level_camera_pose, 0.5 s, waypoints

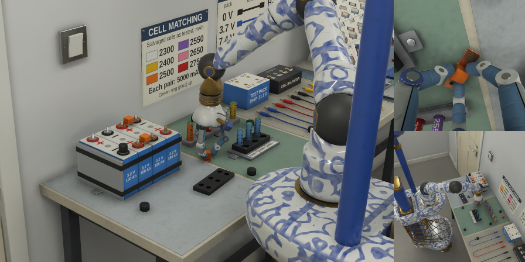R 47 835 1649, -2 100 3, -100 -2 -6, 21, tips 0 -17 146, 17 9 146, -17 9 147. Base. Camera 853, 1 43 91, 100 -2 0
R512709662498600503400498494021t500500500i500500500m500500500 B500500500

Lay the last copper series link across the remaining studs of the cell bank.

R512709662498600503400498494003t500515491i478490486m522489485
